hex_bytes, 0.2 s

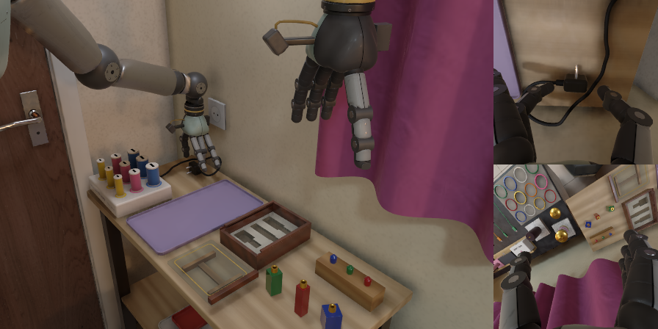R 114 221 512, 0 100 0, -27 0 96, 126, tips 0 -75 145, 23 74 147, 0 74 147, -23 74 147. L -167 617 1206, -7 100 -5, -61 0 79, 62, tips 0 41 145, 23 -101 131, 0 -39 146, -23 -103 129. Base. Camera 673, 0 47 88, 100 0 0

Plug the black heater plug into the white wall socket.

8008008008008008000008008008008008008008008008008008008007F180489180281481FACC8007A180080080080080085C800800800800800800800
